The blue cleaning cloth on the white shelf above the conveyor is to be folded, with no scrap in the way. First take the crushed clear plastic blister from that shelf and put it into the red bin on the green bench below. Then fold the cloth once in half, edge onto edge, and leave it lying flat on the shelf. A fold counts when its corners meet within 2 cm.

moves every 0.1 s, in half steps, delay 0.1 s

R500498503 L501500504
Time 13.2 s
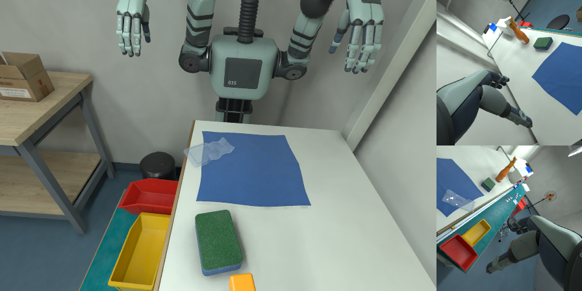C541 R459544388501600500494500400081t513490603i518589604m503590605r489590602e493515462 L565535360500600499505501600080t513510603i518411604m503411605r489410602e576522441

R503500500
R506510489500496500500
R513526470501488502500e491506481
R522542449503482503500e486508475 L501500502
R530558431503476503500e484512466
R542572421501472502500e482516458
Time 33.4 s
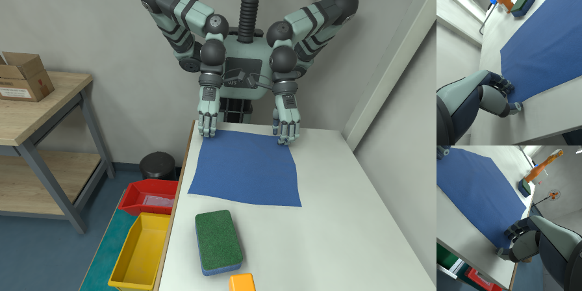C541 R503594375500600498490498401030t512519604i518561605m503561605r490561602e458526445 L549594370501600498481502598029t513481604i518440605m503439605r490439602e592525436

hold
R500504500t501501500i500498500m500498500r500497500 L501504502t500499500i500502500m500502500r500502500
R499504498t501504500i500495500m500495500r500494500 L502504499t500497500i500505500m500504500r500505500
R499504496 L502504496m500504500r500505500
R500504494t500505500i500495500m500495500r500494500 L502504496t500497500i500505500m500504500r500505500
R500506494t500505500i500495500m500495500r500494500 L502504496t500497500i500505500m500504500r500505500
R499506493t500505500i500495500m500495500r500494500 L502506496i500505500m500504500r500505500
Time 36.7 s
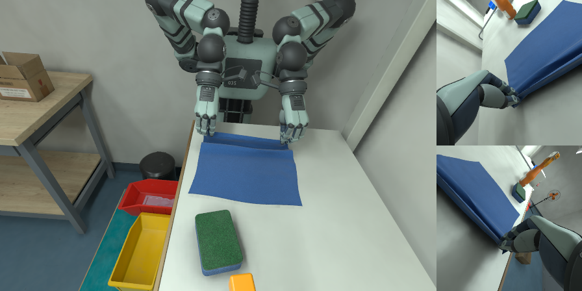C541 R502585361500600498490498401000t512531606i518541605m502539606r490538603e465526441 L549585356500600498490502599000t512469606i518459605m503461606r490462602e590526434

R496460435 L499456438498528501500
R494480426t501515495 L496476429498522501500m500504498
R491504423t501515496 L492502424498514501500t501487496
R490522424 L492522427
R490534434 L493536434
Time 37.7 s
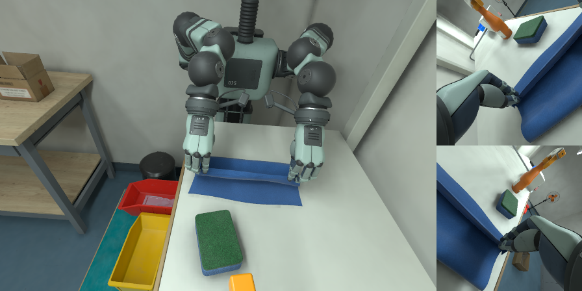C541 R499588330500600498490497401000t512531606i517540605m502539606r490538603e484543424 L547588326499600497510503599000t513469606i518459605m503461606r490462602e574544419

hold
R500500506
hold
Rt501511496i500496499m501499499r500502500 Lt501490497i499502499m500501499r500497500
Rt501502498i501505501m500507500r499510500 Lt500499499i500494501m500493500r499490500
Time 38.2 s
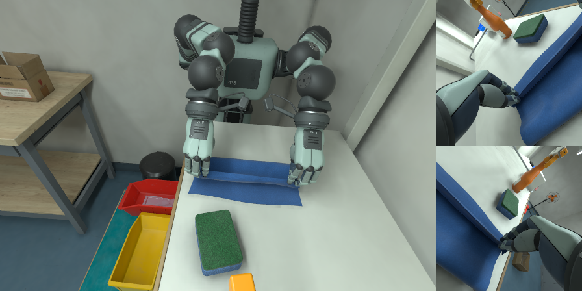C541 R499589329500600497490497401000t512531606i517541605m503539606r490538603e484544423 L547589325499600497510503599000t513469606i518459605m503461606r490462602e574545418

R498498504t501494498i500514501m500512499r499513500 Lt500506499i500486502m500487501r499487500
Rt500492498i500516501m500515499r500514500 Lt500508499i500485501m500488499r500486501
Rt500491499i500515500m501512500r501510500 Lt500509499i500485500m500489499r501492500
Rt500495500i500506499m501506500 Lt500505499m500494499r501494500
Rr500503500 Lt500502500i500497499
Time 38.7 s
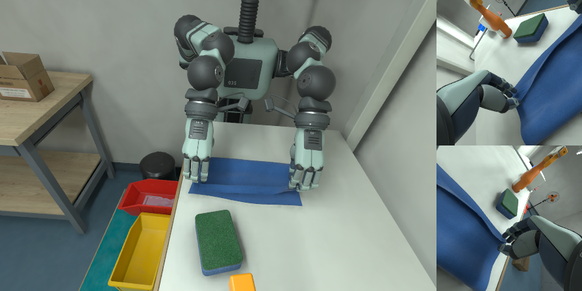C541 R499589329500600497490497401017t512524604i518555606m503554605r489553602e484544423 L547589325499600497510503599015t512475605i518447607m503448605r489447603e574545418

Li500501499
Ri500499500
R500500503 L500500503
R500502503497500500500 L501500502497500500500
R498502501493500501500 L500502500494500500500
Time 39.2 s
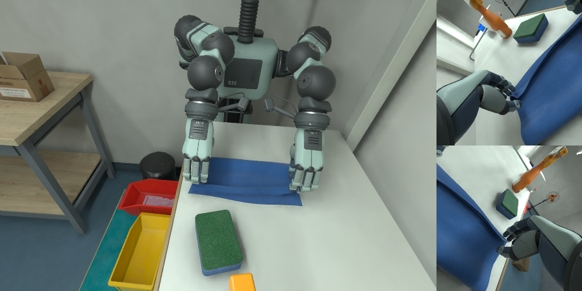C541 R499589329500600497490497401021t513522604i518556605m504555605r489556602e484544423 L547589325499600496510504599020t512477605i518445605m503444605r490444603e574545418

R497502500490500501500 L500502497492500499500
R497502497489500502500 L500502494490500501500
R493504492484500500500 L502504490486500502500
R492510488480500501500 L504510486480500501500
R492510485480500501500 L505510485479500503500
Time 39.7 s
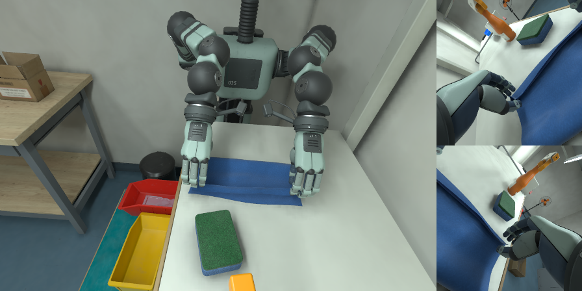C541 R498590326499599486490486402020t513522604i518555605m504555605r489556602e480542424 L547590322499599486509514599020t512477605i518445605m503444605r490444603e577544418

R494508487483500502500 L504508486481500503500
R494506484489500502500 L504506483
R493504482 L503506482
R493504482 L501504483
R497502487 L501502486497500500500
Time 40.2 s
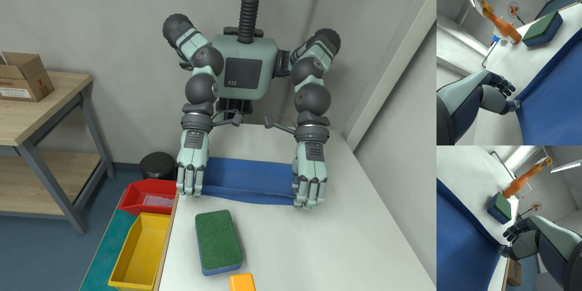C541 R496592321497597475490475404020t513522604i518555605m504555605r489556602e476544423 L548592316498597476509524597020t512477605i518445605m503444605r490444603e580546417

R499504493 L502502493
R500504500 L502504499
R500506503 L500506503
L500508503
R498506501
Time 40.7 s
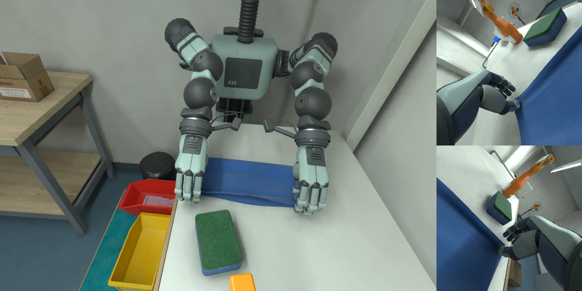C541 R496593319497597475490475404020t513523604i518555605m504555605r489556602e478546422 L548592314498597475509525596019t512476605i518445605m503444605r490444603e578548416

L501508502
hold
hold
R498486501t500496500i500503500m500503500r500503500 L501490502t501504500i500497500m500498500r500498500
R500468506t500492500i500506500m500507500r500506500 L500470506t501509500i500494500m500494500r500494500
R504446523502500499500t500489500i500509500m500510500r500509500 L501448523503500500500t500512500i500491500m500491500r500491500
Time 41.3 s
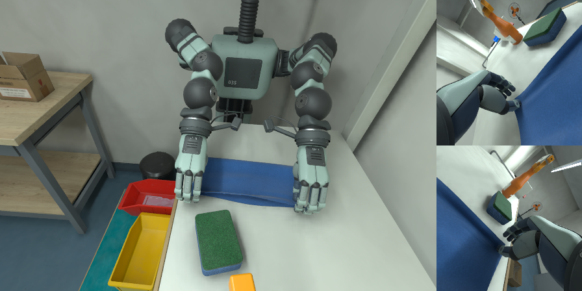C541 R495592319497597476490476404023t513522604i518557605m504557605r489557602e478546422 L548591314498597476509525596022t513478604i518443605m503443605r490443603e578548416

R508434549t500489500i500511500m500511500r500511500e490462525 L502434548t500511500i500489500m500489500r500489500
R510434576504500499500t500489500i500512500m500511500r500511500e476450537 L505434575504500499500t500510500i500489500m500489500r500489500
R514444589506500500500t500489500i500512500m500511500r500511500e474448544 L504444590506500500500t500510500i500489500m500489500r500489499e537446539
R515454588506500500500i500508500 L504454587507500499500t500508500i500492500m500492500
R514460580507500499500 L505460578507500499500r500495500
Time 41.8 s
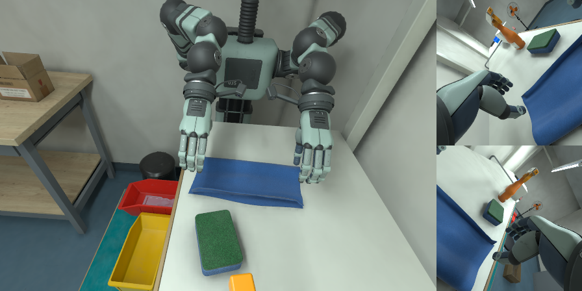C541 R498578332498598478490478403052t513507604i518572606m504571605r489572603e474534431 L548578327498598479509522597050t513492605i518429605m503429605r490429603e584535424

R511466567 L503466567r500498500
R509472556504500499500 L502472557504500499500
R507478544504500499500 L501478544504500499500
R505484533 L501484531
R503492516 L502492517
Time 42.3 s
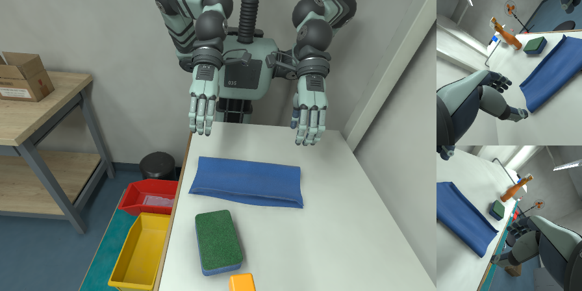C541 R500569349498598482490482402060t513503604i518576606m504576605r489576602e469525442 L549569344499598483510517598060t513497605i518425605m503425605r490424602e591526434

hold
hold
hold
R498510489t500503500i500499500m500498500r500499500
R496522471497500500500t500506500i500496500m500495500r500496500
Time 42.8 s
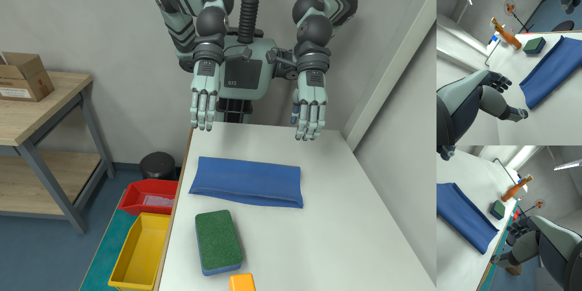C541 R501569351498598483490483402060t513503604i518576606m504576605r489576602e469525443 L549568346499599483510517598060t513497605i518425605m503424605r490424602e591525435

R492536451496500501500t500509500i500492500m500491500r500492500
R490544437493500501500t500511500i500490500m500489500r500490500
R489552430493500501500t500512500i500489500m500489500r500489500
R490550431493500501500t500511500i500489500m500489500r500489500
R493548437493500501500t500501500i500497500m499500500r500494500
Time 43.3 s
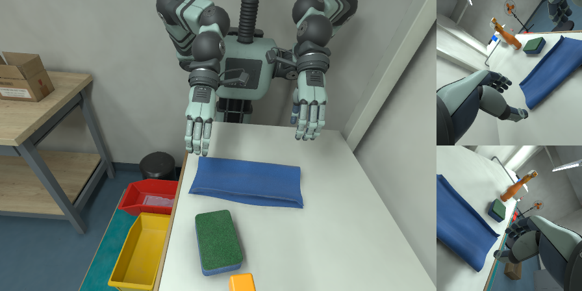C541 R499579337498598479490479403038t513514604i518565606m504564605r489565603e472532433 L549568346499599483510517598060t513497605i518425605m503424605r490424602e591525435

R492542446t500504499i500496499m500499500r500494500
R494536457t500499500i500497500m500499500r500498500
R495528467t500503500i500495500m500495500r500497500
R497518476t500503500m500495500 L500498503
R498512483t500501500i500499500m500499500
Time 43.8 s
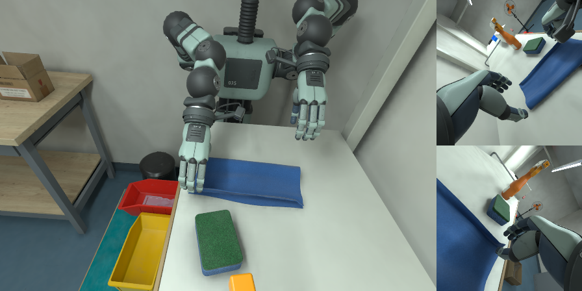C541 R497590321498597477490476403025t513520604i518557606m503558605r489557603e478545423 L549568346499599483510517598060t513497605i518425605m503424605r490424602e591525436

R499508487t500506499i500496499m500499500
R498502489t500502500i500499500
R499502490i500498500r500497500
R499502490t500505499i500497499m500497499r500494500
R499506493t500499500i500501500m500499500r500501500
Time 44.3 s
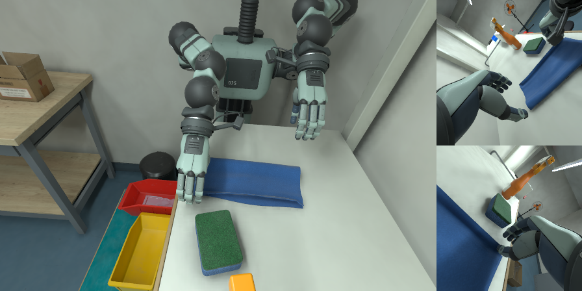C541 R497592317498597476490476403019t513524604i518554605m503556605r489555603e481548421 L549568346499599483510517598060t513497605i518425605m503424605r490424602e591525436

R499506496
R497506500
R498508504
hold
Rt500499501
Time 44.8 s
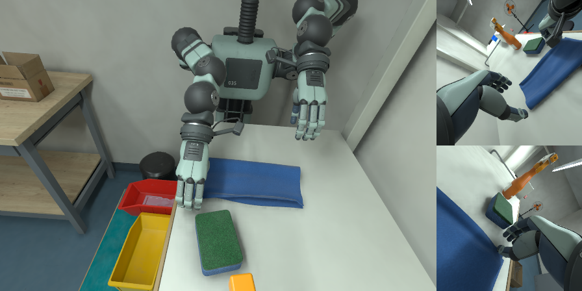C541 R496594315498597476490476403019t513524604i518555605m503555605r489556603e482551420 L549568346499599483510517598060t513497605i518425605m503424605r490424602e591525436

hold
Rt499498501
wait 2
R498484504t499494501i500504500m500504500r500503500
R498462507t499489500i500507500m500507500r500507500
R502440527t500488500i500510500m500510500r500510500
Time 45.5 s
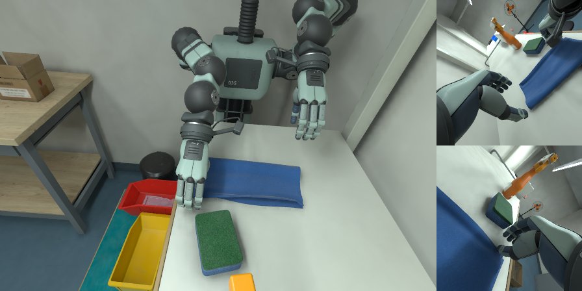C541 R496593316498597477490476403021t512523605i518556605m503556605r489557603e483551420 L549568346499599483510517598060t513497605i518425605m503424605r490424602e591525436

R506434553503500500500t500489499i500511500m500511500r500511500
R507438578504500499500t501490500i500512500m500512500r500511499
R511450594504500499500t500491500i500511500m500511500r500510499e454436548
R510456597504500499500
R509460590506500500500t500496500r500504500
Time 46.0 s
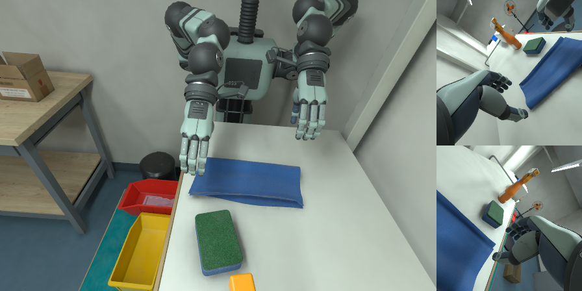C541 R499576333498598479490479403056t512506605i518574605m503574605r489574602e473533433 L549568346499599483510517598060t513497605i518425605m503424605r490424602e591525436

R510466579506500500500
R510472566504500499500
R507478550504500499500
R505484536
R501492520
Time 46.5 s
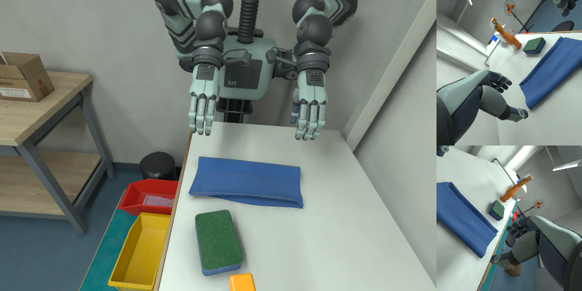C541 R501569349498598482490482402060t512503605i518576605m503576605r489576602e469526441 L549568346499599483510517598060t513497605i518425605m503424605r490424602e591525435

hold
hold
hold
hold
hold
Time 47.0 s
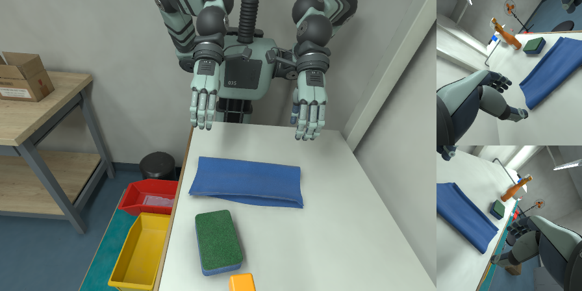C541 R501569351498598483490482402060t512503605i518576605m503576605r489576602e468525443 L549568346499599483510517598060t513497605i518425605m503424605r490424602e591525435

hold
hold
hold
hold
hold
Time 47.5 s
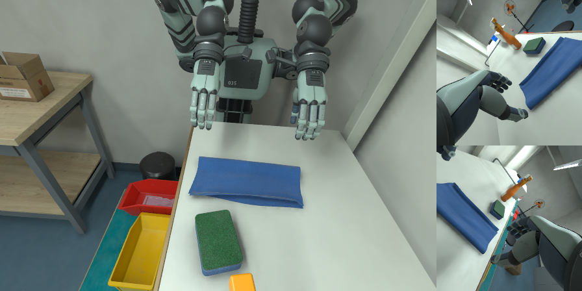C541 R501568351498598482490482402060t512503605i518576605m503576605r489576602e468525443 L549568346499599483510517598060t513497605i518425605m503424605r490424602e591525435

hold
hold
hold
hold
hold
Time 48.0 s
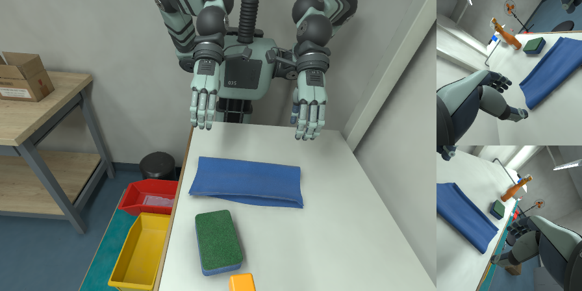C541 R501568351498598482490482402060t512503605i518576605m503576605r489576602e468525443 L549568346499599483510517598060t513497605i518425605m503424605r490424602e591525435

done
